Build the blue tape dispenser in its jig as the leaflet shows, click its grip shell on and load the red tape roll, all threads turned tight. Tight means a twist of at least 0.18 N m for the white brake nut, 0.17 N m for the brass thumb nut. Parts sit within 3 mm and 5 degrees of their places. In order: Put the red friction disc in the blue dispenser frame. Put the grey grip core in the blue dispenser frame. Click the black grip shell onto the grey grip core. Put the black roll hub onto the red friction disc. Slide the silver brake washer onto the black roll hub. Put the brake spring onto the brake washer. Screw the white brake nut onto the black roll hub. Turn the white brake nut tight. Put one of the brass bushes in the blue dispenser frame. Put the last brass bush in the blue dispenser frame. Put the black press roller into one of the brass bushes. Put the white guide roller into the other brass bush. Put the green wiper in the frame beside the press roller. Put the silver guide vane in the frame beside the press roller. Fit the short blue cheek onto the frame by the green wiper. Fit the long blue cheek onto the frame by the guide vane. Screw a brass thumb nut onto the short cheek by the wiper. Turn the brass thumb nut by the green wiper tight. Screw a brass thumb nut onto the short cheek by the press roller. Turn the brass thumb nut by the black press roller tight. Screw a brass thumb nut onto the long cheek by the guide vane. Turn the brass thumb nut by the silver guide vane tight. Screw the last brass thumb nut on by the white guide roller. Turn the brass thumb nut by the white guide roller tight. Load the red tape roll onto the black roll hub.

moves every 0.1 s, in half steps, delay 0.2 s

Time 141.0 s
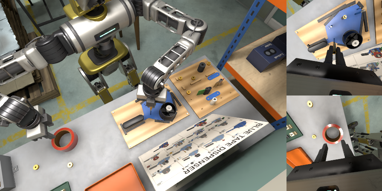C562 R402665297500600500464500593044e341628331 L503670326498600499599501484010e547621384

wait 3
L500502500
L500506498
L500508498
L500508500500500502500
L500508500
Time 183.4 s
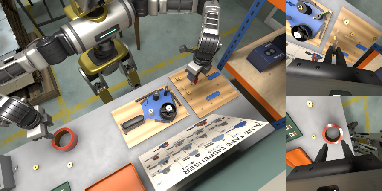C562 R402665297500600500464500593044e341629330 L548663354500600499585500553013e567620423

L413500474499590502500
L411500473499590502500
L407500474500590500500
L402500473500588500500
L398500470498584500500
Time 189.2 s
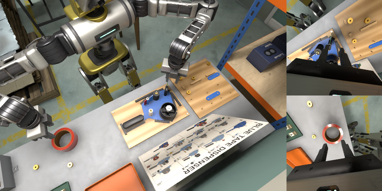C562 R402665297500600500464500593044e341629331 L534673362499600499600501493034e568625429

L591502541502410500500
L594500536501410498500
L595500534501410498500
L597500531502410500500
L600500530500410500500
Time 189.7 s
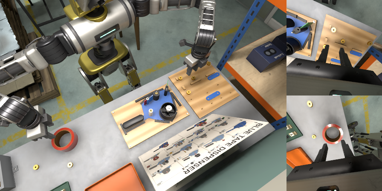C562 R402665297500600500464500593044e341629331 L560673374500600499569500572034e567625447

L603502532500412500500e497494519
L605508531500414500500
L602522530501418498500
L583552525501426498500
L558574516500438500500
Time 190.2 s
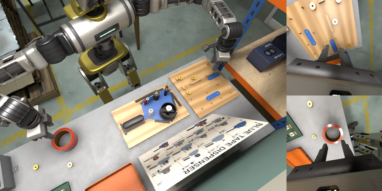C562 R402665297500600500464500593044e341628331 L588675383499600500491500600034e566625451

L531572509500460500500
L511556501500482498500
L500538498
L498526499
L498516499
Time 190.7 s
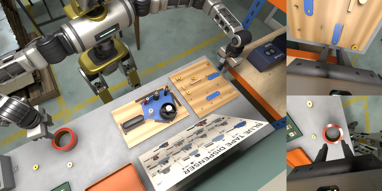C562 R402665297500600500464500593044e341628331 L599691386500600500452500588034e567630450

L500510500500500500500
L500504500
hold
hold
L500508500
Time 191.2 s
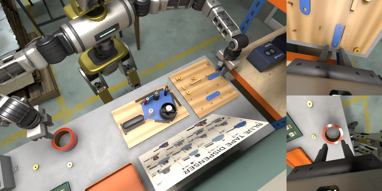C562 R402665297500600500464500593044e341628331 L599694386500600500452500588034e566631449

L498514500
L500516500
L500514500
L498512500
L498510500
L500508498
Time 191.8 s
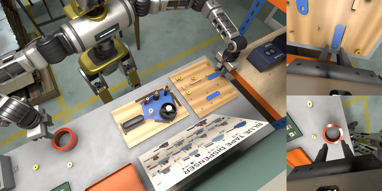C562 R402665297500600500464500593044e341628331 L599698386500600500452500588034e566632449

L500506500
L500506500
hold
hold
L500506500500500500483
hold
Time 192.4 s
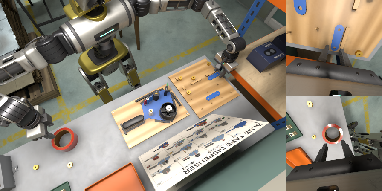C562 R402665297500600500464500593044e341628331 L599699386500600500452500588033e566632449

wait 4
L500504500
hold
L500502500
L500498500
L501490498e502488500
L503482495
L506478490
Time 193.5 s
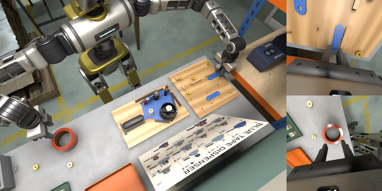C562 R402665297500600500464500593044e341629331 L599699386500600500452500588023e567631449

L507478486
L505484488
L503492495
hold
hold
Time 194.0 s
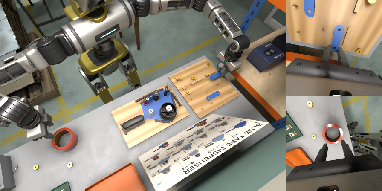C562 R402665297500600500464500593044e341629330 L600694383500600500452500588023e567630447

hold
L500478500
L500452498
L495422497500504500500
L482406494500514500500
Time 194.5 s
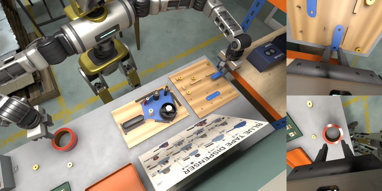C562 R402665297500600500464500593044e341629330 L600688383500600500452500588023e567628447

L450420482500542500500
L420450469502572500500
L408478463502586500500
L410494463500590502500e500496485
L413502466500592502500e502494483
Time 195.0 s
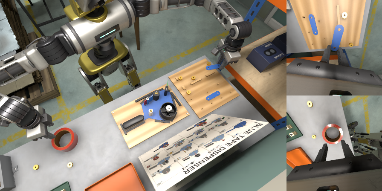C562 R402665297500600500464500593044e341629330 L585671377501600500499500600023e567624447

L417502467500592500500e503496479
L420500469500592500500
L422500468500592500500
L424500470500592502500
L425500472500592502500
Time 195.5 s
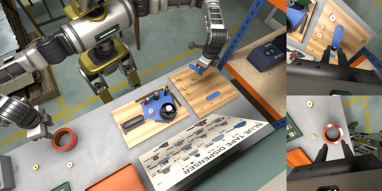C562 R402665297500600500464500593044e341629331 L564671369501600499571500570023e568624442

L424500470500592500500e497496457
L424500470498592500500e498496453
L422500470499592502500e495498448
L420502469500592502500
L415500466500592500500
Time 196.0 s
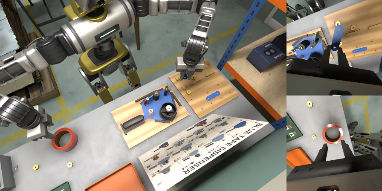C562 R402665297500600500464500593044e341629331 L540671360499600499598500480023e568624427

L411500465498590500500
L406502464498588500500
L408504463500582502500
L429512472500560502500e474500438
L455522485498536500500
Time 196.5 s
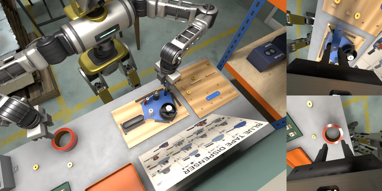C562 R402665297500600500464500593044e341629330 L515672350498600500549501413023e562625406

L480524493498516500500
L496522499
L502516500500500500500
L500508500
L500504500
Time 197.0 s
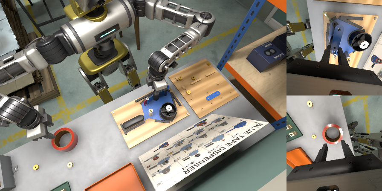C562 R402665297500600500464500593044e341629331 L509677348498600500533500406023e560626401

hold
hold
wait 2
L500504502500502500500
L500508502500504500500
L500508502
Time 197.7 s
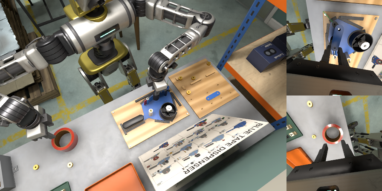C562 R402665297500600500464500593044e341629331 L509678348498600499533500406023e560627401

L500508500
L498508500
L498508500
L500508500
L500508500
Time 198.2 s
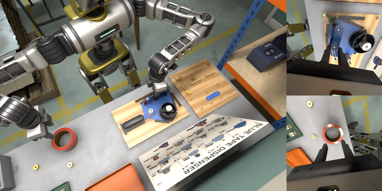C562 R402665297500600500464500593044e341629331 L509680348498600500532500405023e560629401

L500510500
L500512500
L500508500
hold
hold
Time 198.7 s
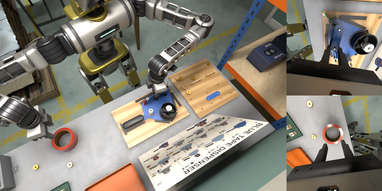C562 R402665297500600500464500593044e341629331 L509683348498600500532500405023e560630401

L500500500500500500514
hold
hold
hold
L500496500
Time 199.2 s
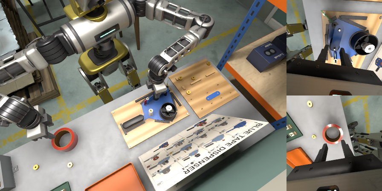C562 R402665297500600500464500593044e341629331 L509683348498600499532500405037e560630401

L502476500
L511456501
L542448502500498500500
L573450504500496500500
L598470504502494500500
L611490505502494500500
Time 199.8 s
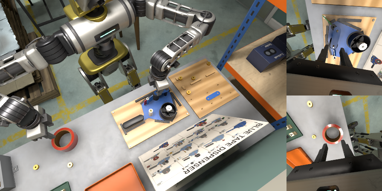C562 R402665297500600500464500593044e341629331 L516674349498600499533500406037e562625407

L615500506500494500500
L615502508500492498500e514496548
L615500508500492498500e510494539
L615500506500494498500e504496532
L617500506500494498500
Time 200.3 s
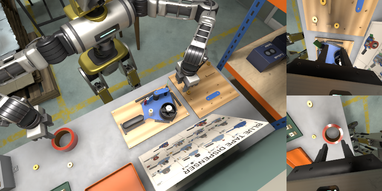C562 R402665297500600500464500593044e341629331 L543671350498600500538501408037e566624418

L617500506501492498500
L613508507501492498500
L602524505500494498500
L575556502500494498500
L544582501500494498500
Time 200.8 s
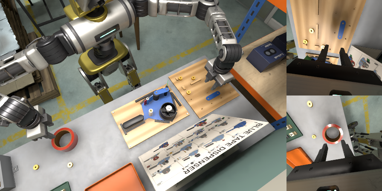C562 R402665297500600500464500593044e341629331 L578673352499600500545501411037e567625422

L518576499
L504556499500498498500e499514496
L500538498
L500524498
L498516500
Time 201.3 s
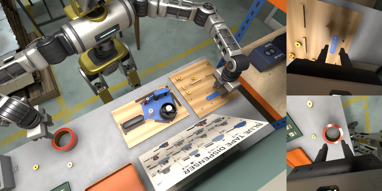C562 R402665297500600500464500593044e341629331 L587689352499600500548501412037e567631421

L500508500
hold
hold
hold
L498514500
L498528500
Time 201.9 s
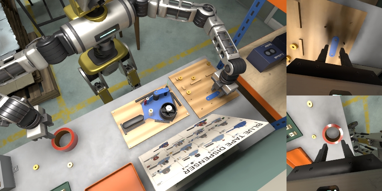C562 R402665297500600500464500593044e341629331 L587693352500600500548500412037e566632421

L500530500
L500524498
L500514500
L500504500
hold
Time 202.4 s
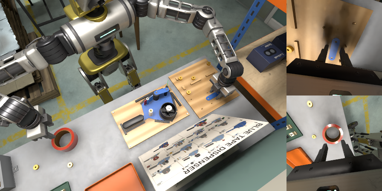C562 R402665297500600500464500593044e341629331 L587699352500600500548500412036e566635421

hold
L500502500500500500480
hold
hold
hold
L500492502
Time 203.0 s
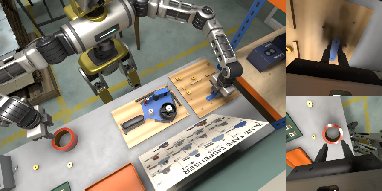C562 R402665297500600500464500593044e341629331 L587699352500600500548500412023e566635421

L500472502500500500493
L500438500500498500504
L500408500
L486398495500508500500
L462404489500522500500e502458500
L434430484500538500500e499466496
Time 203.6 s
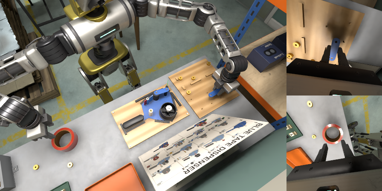C562 R402665297500600500464500593044e341629331 L587686352500600500549500413023e567630422

L407464476500552500500
L392490474500564500500
L388500473500570500500
L386502473500576502500
L385500471500580502500
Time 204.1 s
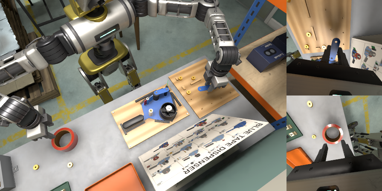C562 R402665297500600500464500593044e341629331 L564671347501600499503499400023e566624418

L387500471500580502500e485498450
L388500473499580502500e479494448
L388500473499578502500e475498440
L388500473499574502500e470502437
L390502472500568500500e463500433
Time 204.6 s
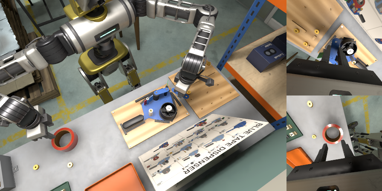C562 R402665297500600500464500593044e341629331 L532671339499600499433499426023e561624403

L392504474500560500500e456500431
L410508477499546502500e461504444
L441516486499530502500
L469524493500516500500
L489524497
